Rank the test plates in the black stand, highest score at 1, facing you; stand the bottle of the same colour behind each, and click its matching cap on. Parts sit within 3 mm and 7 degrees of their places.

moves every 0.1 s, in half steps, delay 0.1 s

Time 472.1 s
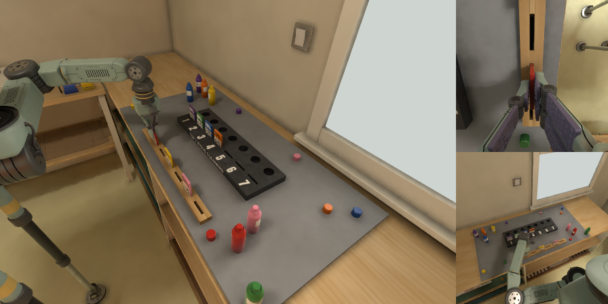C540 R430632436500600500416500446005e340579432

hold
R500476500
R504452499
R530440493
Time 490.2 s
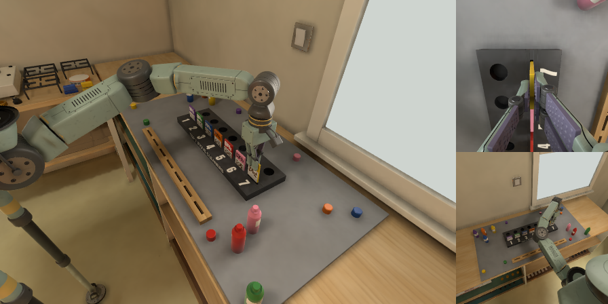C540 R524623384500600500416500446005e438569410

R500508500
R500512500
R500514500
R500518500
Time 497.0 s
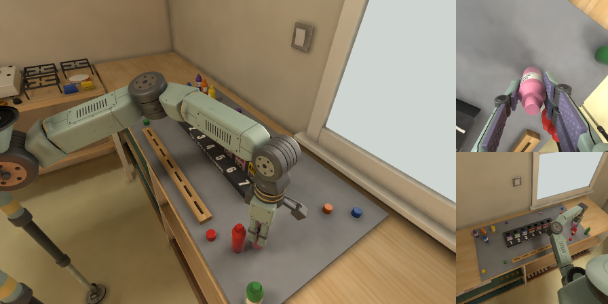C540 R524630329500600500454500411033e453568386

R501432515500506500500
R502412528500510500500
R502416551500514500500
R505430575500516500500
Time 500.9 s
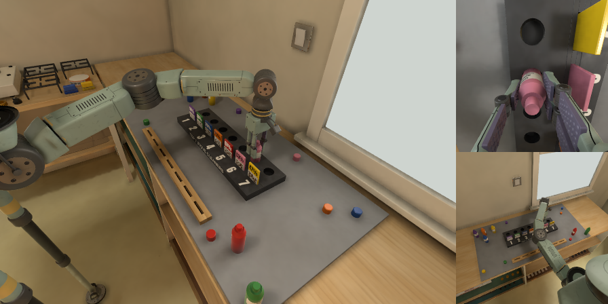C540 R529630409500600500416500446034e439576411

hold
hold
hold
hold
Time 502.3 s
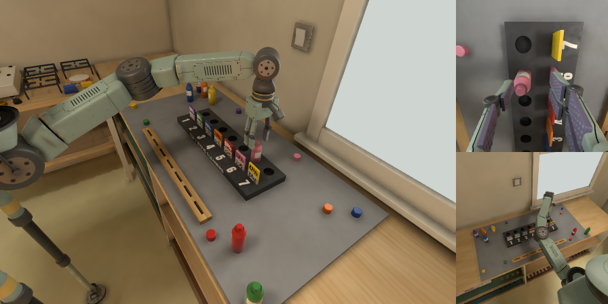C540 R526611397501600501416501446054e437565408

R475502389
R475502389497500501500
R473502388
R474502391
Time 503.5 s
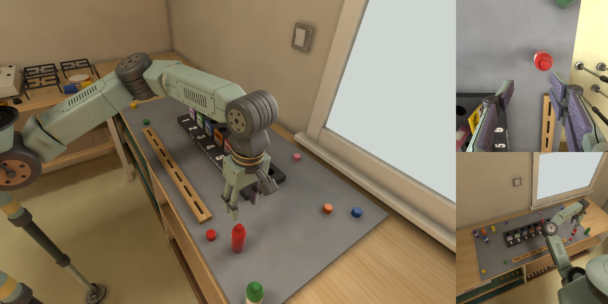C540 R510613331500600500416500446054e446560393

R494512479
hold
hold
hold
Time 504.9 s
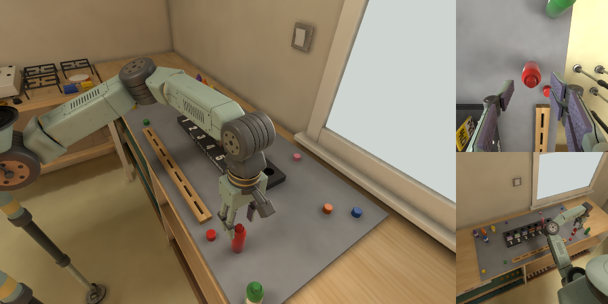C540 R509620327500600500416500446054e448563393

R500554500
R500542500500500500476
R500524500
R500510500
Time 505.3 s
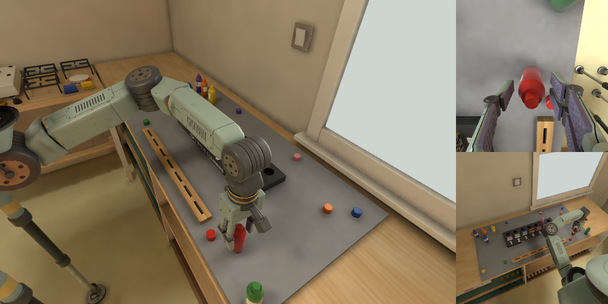C540 R510632327500600500416500446051e449569394

R500502500
hold
hold
R500490500
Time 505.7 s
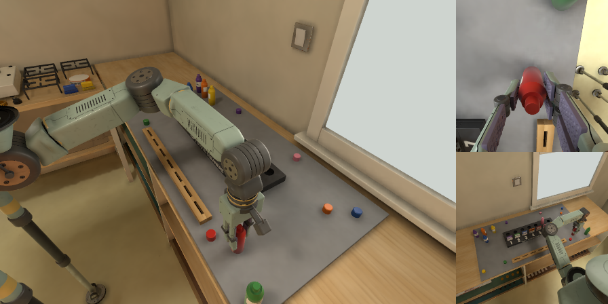C540 R510633327500600500416500446034e449569394

R500480500500500500494
R500468506
R501460517
R504452547
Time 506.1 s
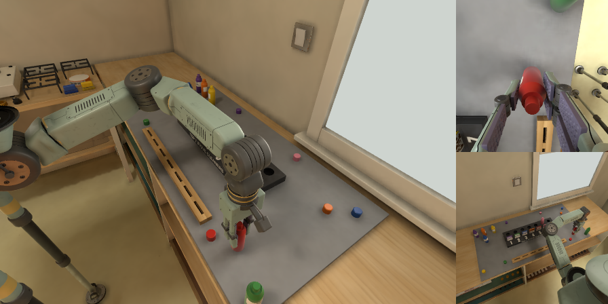C540 R510628328500600500416500446033e448566395

R507448576
R510456598
R511466604
R509472608
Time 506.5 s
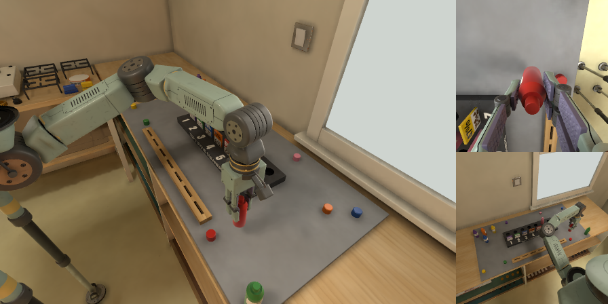C540 R511619344500600500416500446033e441563403

R508474606
R509472608
R510472606
R509474608
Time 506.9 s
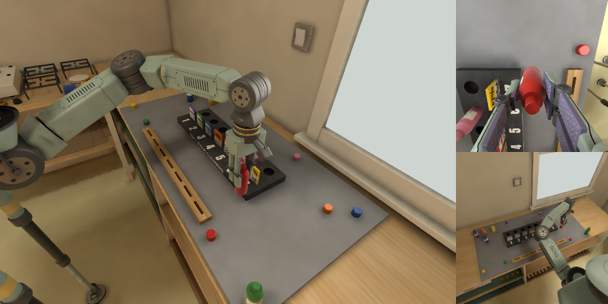C540 R513613367500600499416499446033e434562411

R508476606
R509474608
R509472608
R510474606
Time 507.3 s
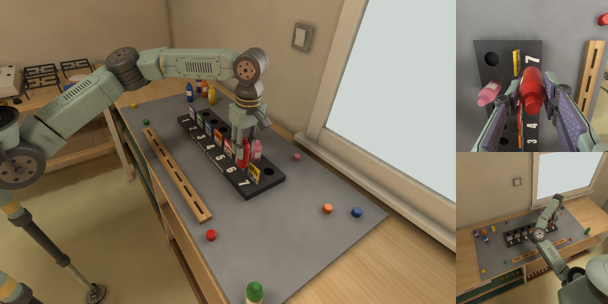C540 R515607389500600499416499446033e429562414

R510474606
R510482606
R510494606
R510528594
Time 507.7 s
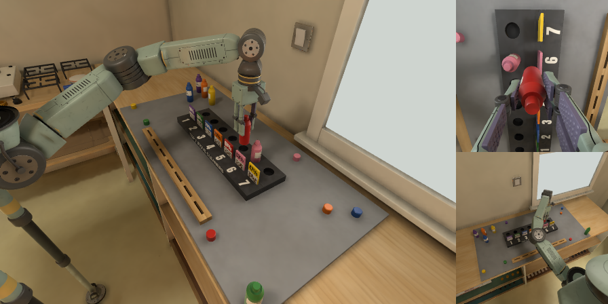C540 R517603411500600499416499446033e429563414

R507562576
R506584548
R503584524
R502572507
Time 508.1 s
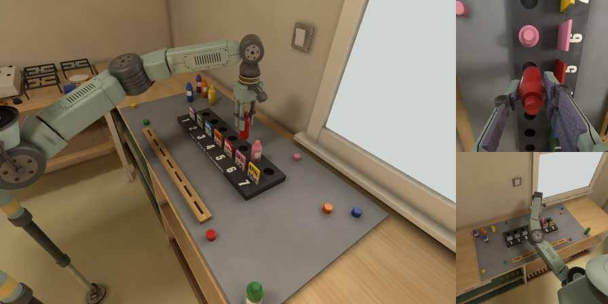C540 R518615425500600500416499446033e430570417

R499550502
R501526498
R501506498
hold
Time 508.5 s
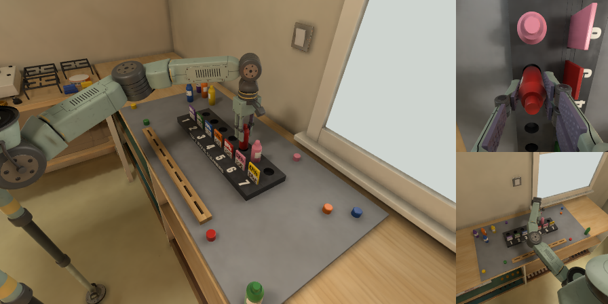C540 R518625426500600500416500446033e429574419

hold
R500502500
R500504500
R500508500
R500512500
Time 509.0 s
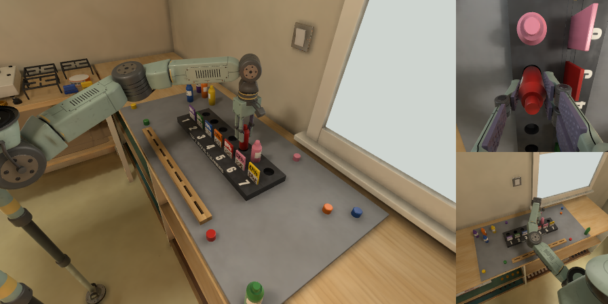C540 R518625426500600500416500446033e429574419

R498518499
R498522499
R500522500
R500516500
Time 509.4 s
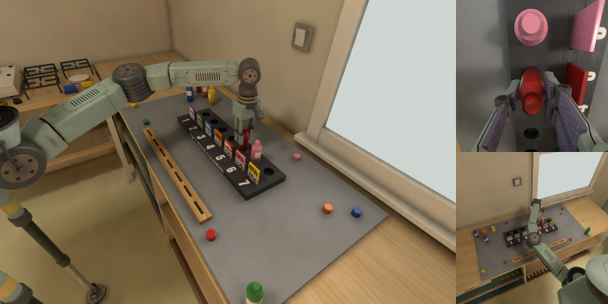C540 R518628425500600500416500446033e428575420

R500508500
hold
hold
R500502500500500500518
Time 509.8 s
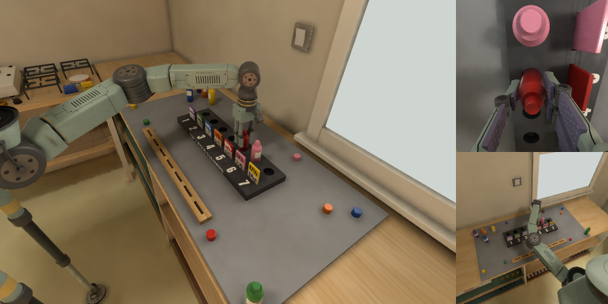C540 R518631425500600500416500446033e428576420

hold
hold
hold
hold
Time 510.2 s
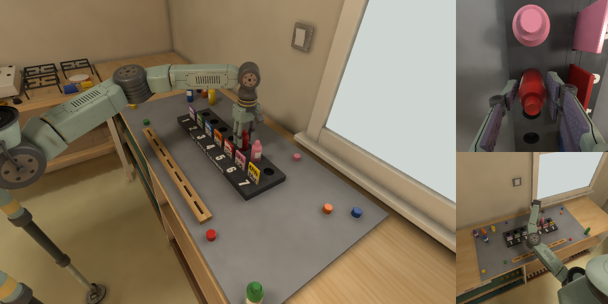C540 R518631425500600500416500446051e428577420

hold
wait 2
R500464500
R500432500500500500503
R500422494
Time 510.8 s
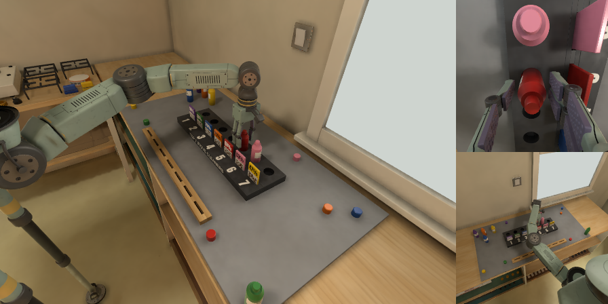C540 R518626426500600500416500446051e429573419

R500436481
R501450450
R500456416
R498472394
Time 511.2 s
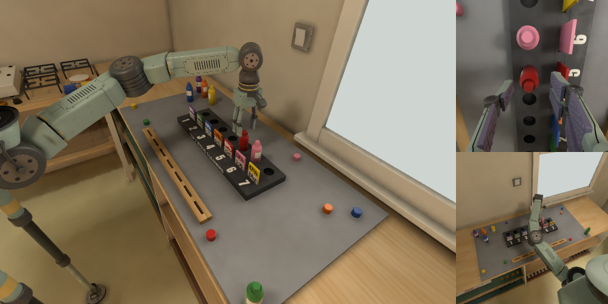C540 R518614419500600500416500446054e429567417

R498488388
R498500388
R498502388e514486482
R498500388
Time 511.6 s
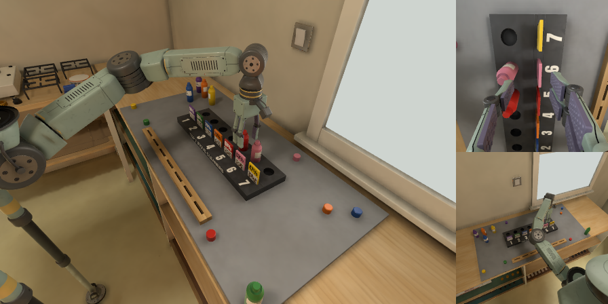C540 R518611395500600500416500446054e431564414

R499500386
R499502386
R498502388
R498502388
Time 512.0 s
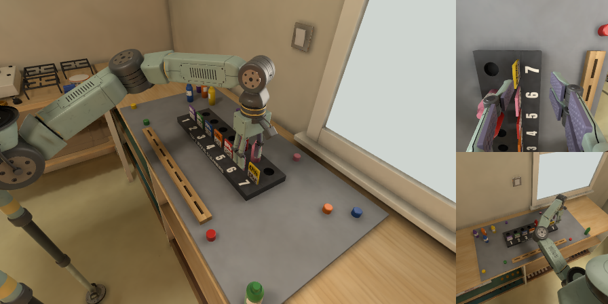C540 R517611372500600500416500446054e437562407

R498500388
R500502391
R499502386
R499502386
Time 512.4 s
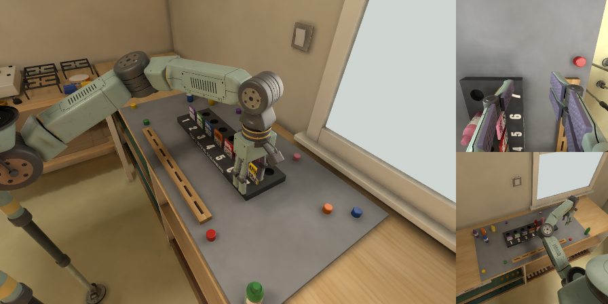C540 R517612349500600500416500446054e444561397

R499500386
R498500390
R498502388
R498502388
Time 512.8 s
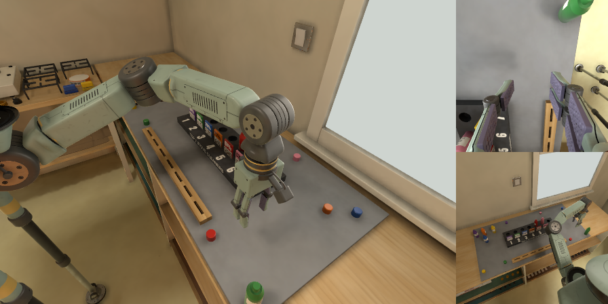C540 R517612325500600500416500446054e452561383

R498502388
R498504396
R498508409
R500514429
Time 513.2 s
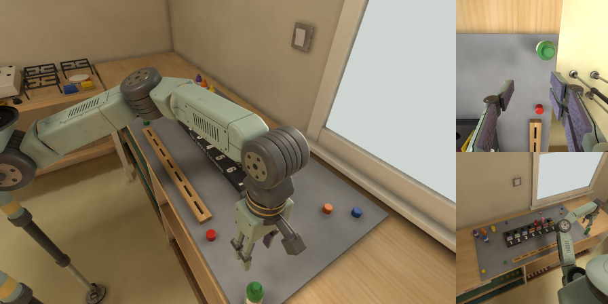C540 R516612305499600500416500446054e456562371

R500516454
R501512477
hold
hold
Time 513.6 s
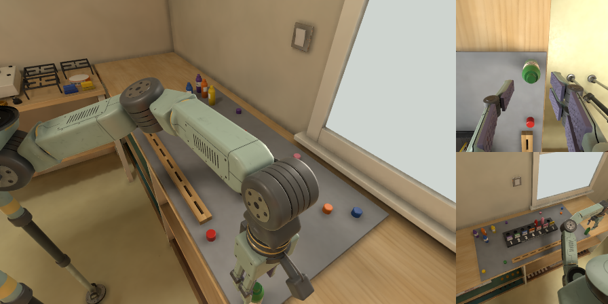C540 R516615294500600500416500446054e458563363

hold
R500524500
R502548501
R502564501
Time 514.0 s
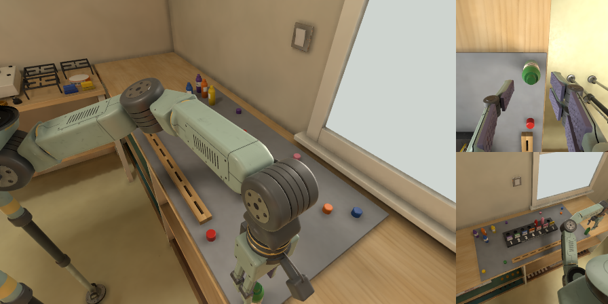C540 R516618294500600500416500446054e459566363

R500562500
R498556499
R500542500500500500475
R500524500
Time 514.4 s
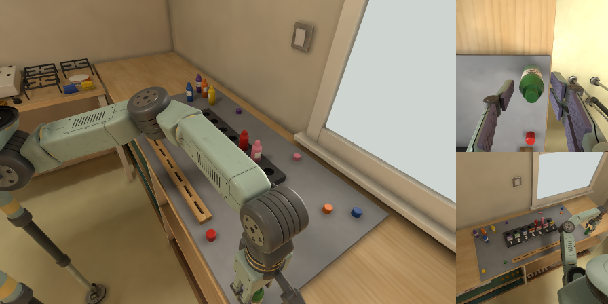C540 R516630294500600500416500446054e460571365

R500510500
hold
hold
hold
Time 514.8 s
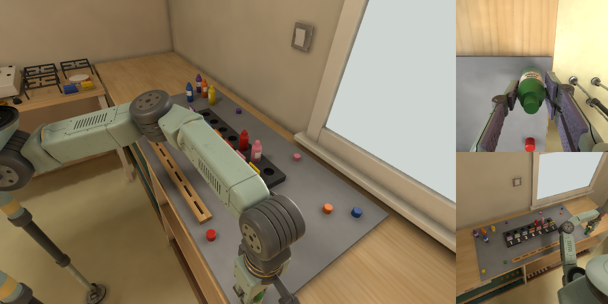C540 R516633294500600500416500446035e460571365

hold
R500500500500500500494
hold
hold
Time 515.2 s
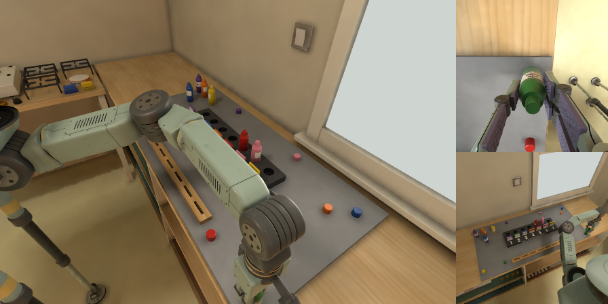C540 R516633294500600500416500446033e460571365

R500490500
R499480502
R498470514
R496468532
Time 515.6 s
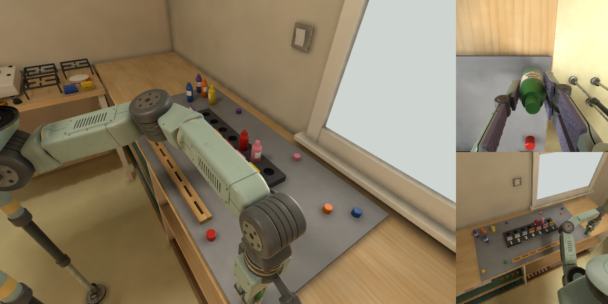C540 R516630294500600500416500446033e460570366

R490468564
R485472594
R483474612
R482478616
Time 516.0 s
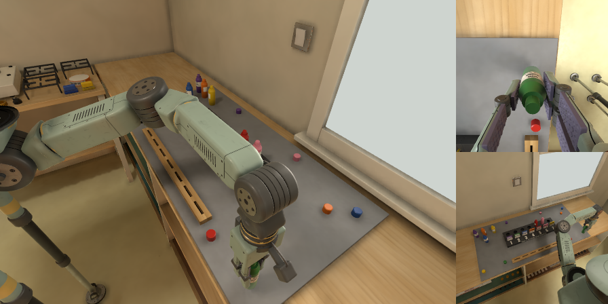C540 R514624309500600500416500446033e454565381

R482482616
R481482612
R482482614
R483482612
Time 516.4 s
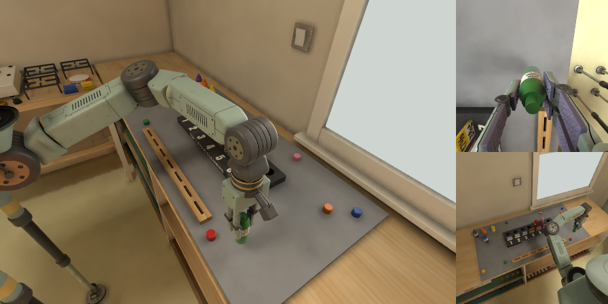C540 R510620333500600500416500446033e444563398

R482482614
R481482612
R480482613
R482482614
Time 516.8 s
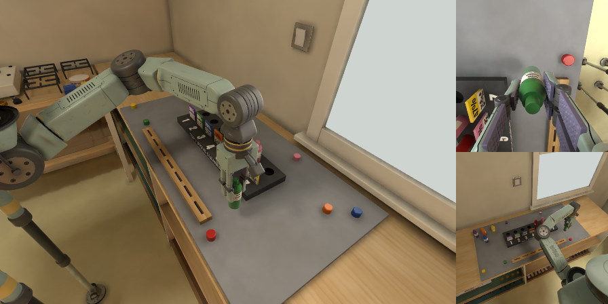C540 R506616357500600500416500446033e432562412

R482482614
R482482616
R481484612
R483484612
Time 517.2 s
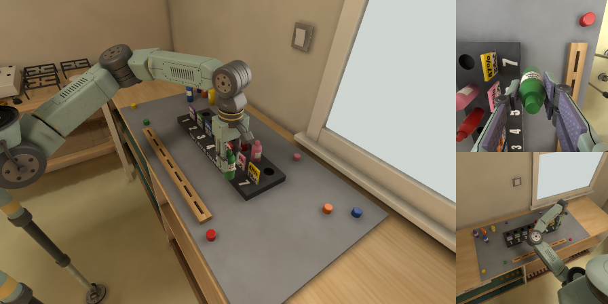C540 R502612381500600500416500446033e420562421

R483482612
R482482616
R480482615
R480482613
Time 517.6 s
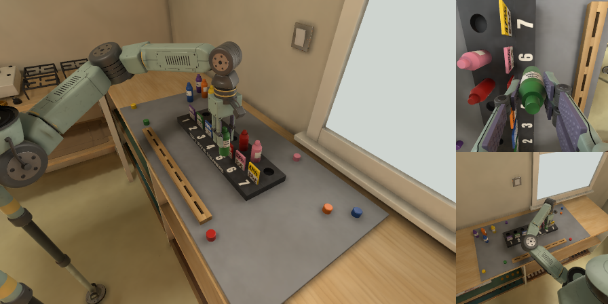C540 R499609404500600500416499446033e411563426

R482482614
R483482612
R482482616
R480482613
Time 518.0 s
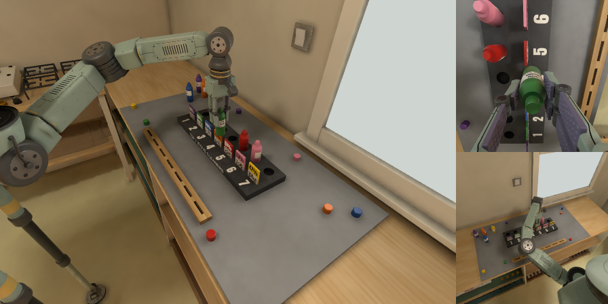C540 R495605428500600499416499446033e406563429

R483484612
R482484614
R482488614
R483498612
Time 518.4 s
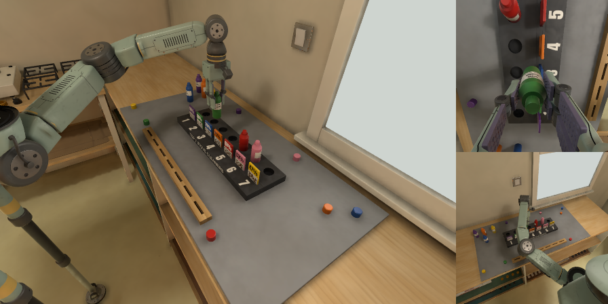C540 R491602452499600499416499446033e408564428

R485530598
R489562580
R494586553
R498590527
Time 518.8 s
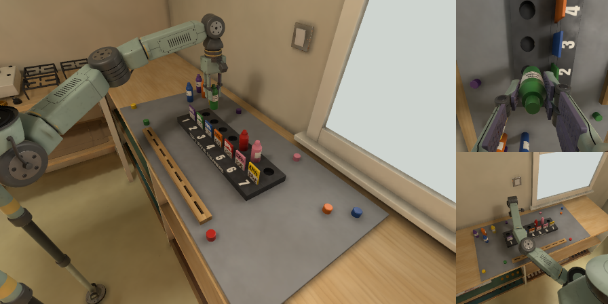C540 R487609471499600499416499446033e411570429

R499578510
R501556503
R500528500
hold
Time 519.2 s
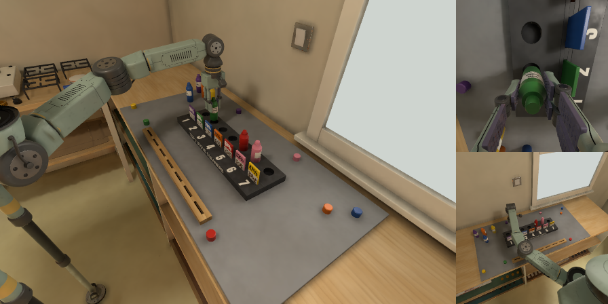C540 R487624474499600500416500446033e408576432

R501498498
hold
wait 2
R502502501
R502504501
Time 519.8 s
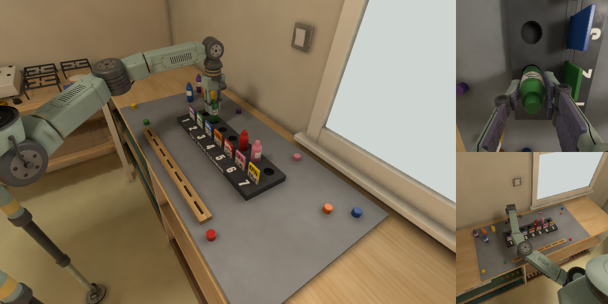C540 R487624474500600500416500446033e409576432

R502510501
R500512500
R500518500
R500522500
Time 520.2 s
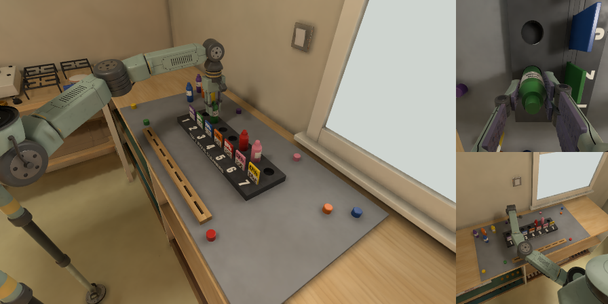C540 R488627474500600500416500446033e408577432

R500522500
R500516500
R500508500
hold
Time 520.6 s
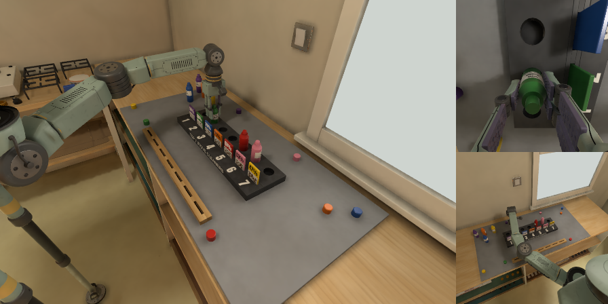C540 R488630474500600500416500446033e408579432

hold
R500502500500500500519
hold
hold
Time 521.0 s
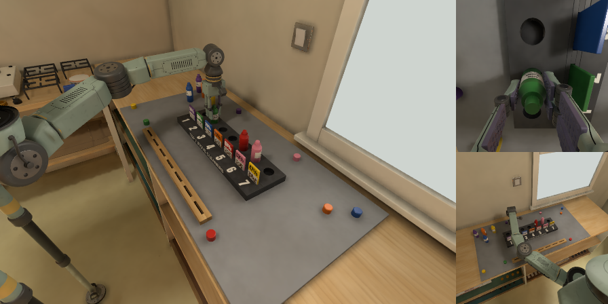C540 R488631474500600500416500446040e408579432

hold
hold
hold
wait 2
R500478500
